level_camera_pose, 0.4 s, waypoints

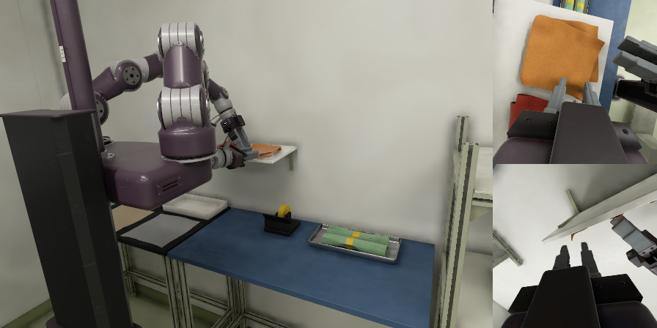R 2 288 1172, 71 10 70, -65 -28 71, 25. L -29 283 1287, 39 89 -23, -50 -1 -86, 34. Base. Camera 1480, -2 27 96, 100 6 0
R501572543571510570435472571025 L493571572539589477450499414034 B500500500

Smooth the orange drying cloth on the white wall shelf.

R506572548571510570435472571025 L493572572540589478450501414034
